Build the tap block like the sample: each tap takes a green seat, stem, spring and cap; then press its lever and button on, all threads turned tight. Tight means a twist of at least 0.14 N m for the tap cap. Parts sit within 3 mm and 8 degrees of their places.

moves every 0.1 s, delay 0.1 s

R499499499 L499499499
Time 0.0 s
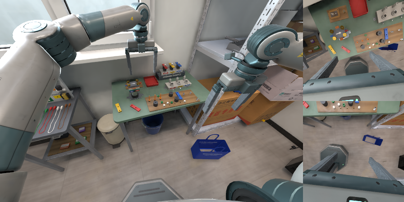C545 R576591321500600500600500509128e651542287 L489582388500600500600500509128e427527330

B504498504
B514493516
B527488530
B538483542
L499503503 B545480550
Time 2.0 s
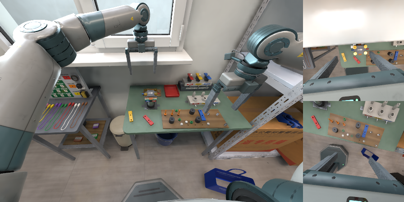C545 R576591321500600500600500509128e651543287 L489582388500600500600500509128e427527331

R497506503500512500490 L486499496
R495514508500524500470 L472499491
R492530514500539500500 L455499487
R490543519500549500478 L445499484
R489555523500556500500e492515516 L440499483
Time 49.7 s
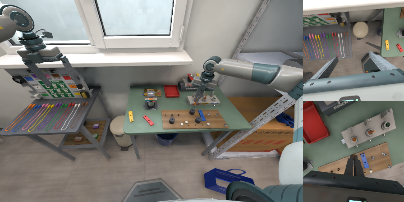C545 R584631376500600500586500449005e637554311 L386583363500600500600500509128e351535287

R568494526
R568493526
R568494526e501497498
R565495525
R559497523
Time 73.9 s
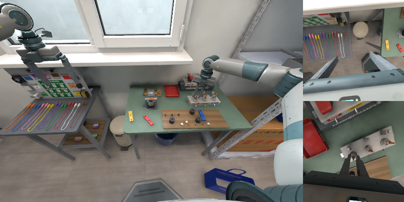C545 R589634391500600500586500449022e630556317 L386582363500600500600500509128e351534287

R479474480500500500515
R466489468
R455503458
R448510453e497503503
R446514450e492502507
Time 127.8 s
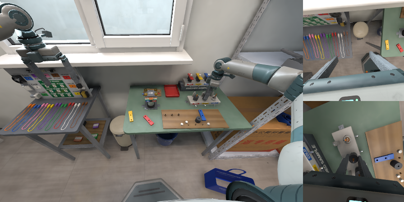C545 R607639391500600500446500416035e636556312 L386582363500600500600500509128e351534287

R500499499500575500500
R500499499500574500500e496498504
R500499499500574500500
R500499499500574500500
R500499499500575500500
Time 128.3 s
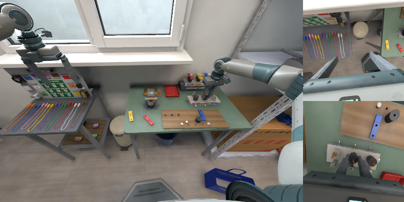C545 R607638391500600500400500504035e635555312 L386582363500600500600500509128e351534287

R500499499500575500500
R500499499500575500500e497497502
R500499499500575500500
R500499499500574500500
R500499499500574500500
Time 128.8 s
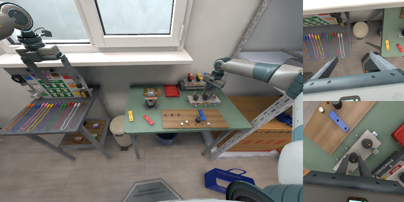C545 R607638391500600500454500589035e635554312 L386581363500600500600500509128e351534287

R500499499500574500500
R500499499500575500500e497499503
R500499499500575500500
R500499499500571500500
R500499499500551500500
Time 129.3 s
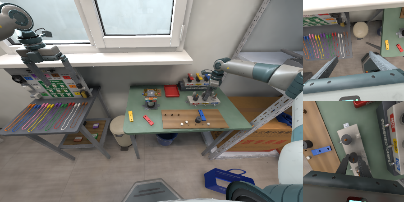C545 R607639391500600500553500585035e635554312 L386582363500600500600500509128e351534287

R500499499500529500500
hold
hold
hold
hold
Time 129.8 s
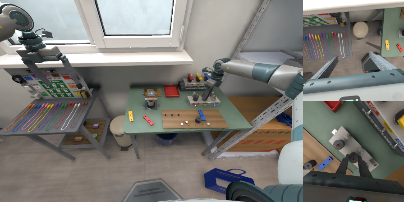C545 R607639391500600500579500561035e635554313 L386582363500600500600500509128e351534287

R500499499500500500510
R500499499500500500506
hold
hold
R500499499500488500500
R500499499500466500500e498500501
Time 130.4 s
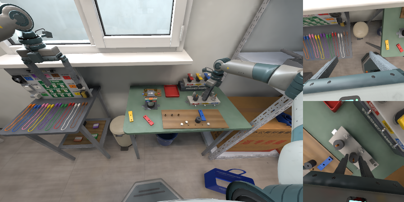C545 R607639391500600500579500561041e635554313 L386582363500600500600500509128e351534287

R500499499500446500500
R500499499501434500500
R499498499501429500500
R500499499500428500500e497501503
R500499499500428500500
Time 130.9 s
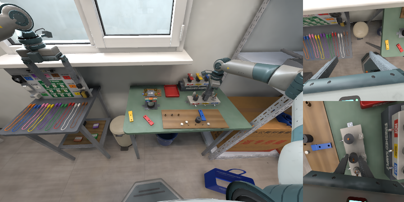C545 R607639391500600500523500597041e635555312 L386582363500600500600500509128e351534287

R500499499500428500500
R500499499500427500500
R500499499500427500500
R500499499500427500500e497502503
R500499499500427500500
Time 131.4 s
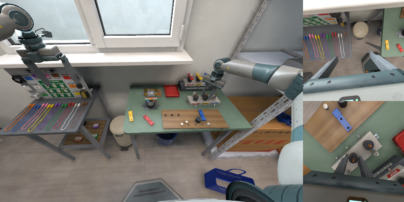C545 R607639391500600500429500571041e635555312 L386582363500600500600500509128e351534287

R500498499500439500500
R500498499500461500500
R500499499500482500489
hold
hold
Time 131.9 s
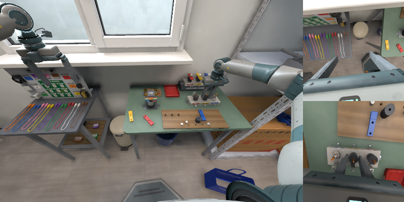C545 R607639391500600500400500505041e635555312 L386582363500600500600500509128e351534287

hold
R500499499500510500500
R500499499500528500494
R500499499500545500500e497499503
R500499499501555500500
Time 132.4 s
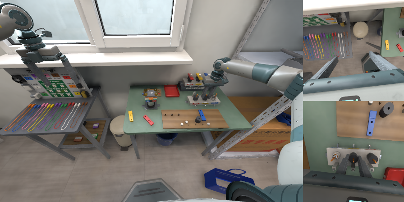C545 R607639391500600499402500520035e635555312 L386582363500600500600500509128e351534287

R500499499501558500500
R500499499501559500500
R500499499500560500500e497498502
R500499499500560500500
R500499499500559500500
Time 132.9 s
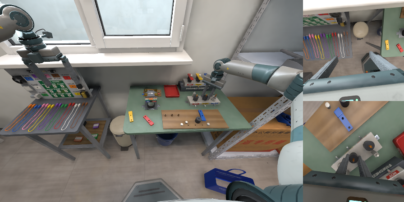C545 R607640391500600500441500580035e635556312 L386582363500600500600500509128e351534287

R500499499500557500500
R500499499500553500500
R500499499500547500500
R501499499500536500500
R500499499500522500500
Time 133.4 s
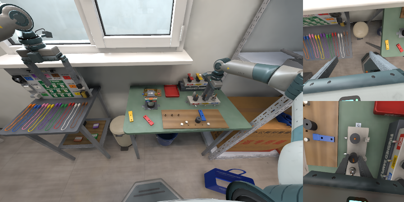C545 R607639391500600500512500599036e635555312 L386582363500600500600500509128e351534287

hold
hold
hold
hold
R500499499500513500500e496497504
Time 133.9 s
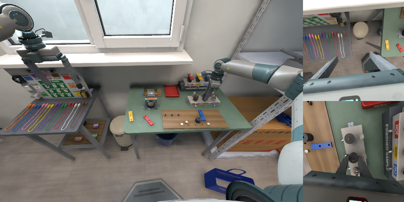C545 R607639391500600500531500595034e635555312 L386582363500600500600500509128e351534287

R500499499500523500500
R500499499500523500500
hold
R500499499
hold
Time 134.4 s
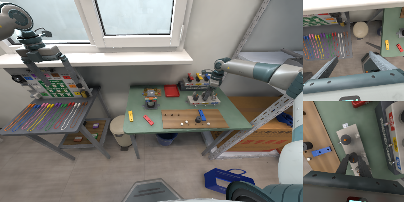C545 R607639391500600500549500587035e635553312 L386582363500600500600500509128e351534287

hold
hold
R500499499500502500510
R500499499500502500506
hold
hold
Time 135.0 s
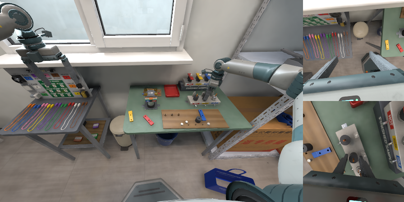C545 R607639391500600500550500586045e635553312 L386582363500600500600500509128e351534287

R500492499
R500479499
R498467497500498500500
R496460493500493500500
R491466484500481500505
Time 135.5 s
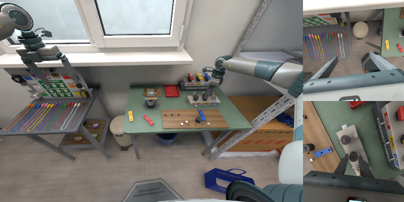C545 R607632391500600500550500586041e636550311 L386582363500600500600500509128e351534287

R486481474500465500500
R480496463500450500500
R475507454500442500500e515502483
R472513449500438500500e515503482
R471515447500437500500e514504483
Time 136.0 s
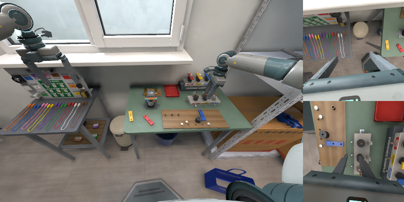C545 R601627381500600500504500600046e640549306 L386582363500600500600500509128e351534287

R470516447500436500500e512506485
R470516448499435500500e509507489
R471517448499435500500e507507491
R471517449499435501500e505506493
R474516452499441501500
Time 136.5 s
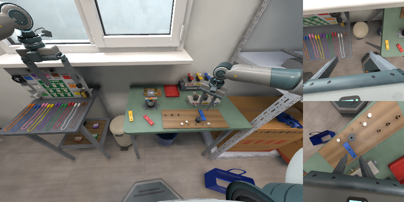C545 R589634361501600501424500565046e646551299 L386581363500600500600500509128e351534287

R479512460499450501500
R485508472499465500500
R491504484500480500500
hold
hold
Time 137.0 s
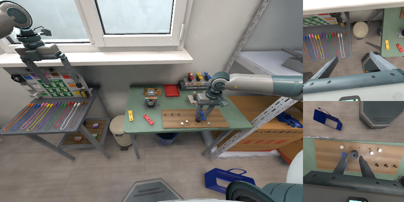C545 R580638346501600500400501505046e647552297 L386580363500600500600500509128e351533288

hold
hold
R500507499
R500515499
R500520499
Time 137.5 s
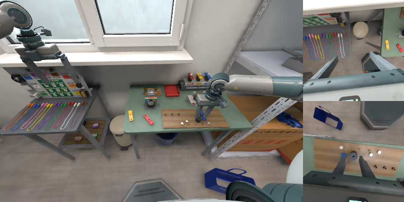C545 R580640346500600500400500504046e647553298 L386580363500600500600500509128e351533288

R500518499
R500512499
hold
hold
R500500499500500500484
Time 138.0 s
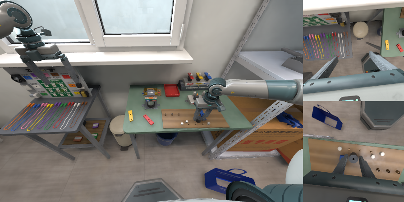C545 R580645346500600500400500504046e646555298 L386580363500600500600500509128e351533288

hold
hold
hold
R500499499500500500493
R500499499500500500504
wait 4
R502487502500484500500
R505476505500467500500
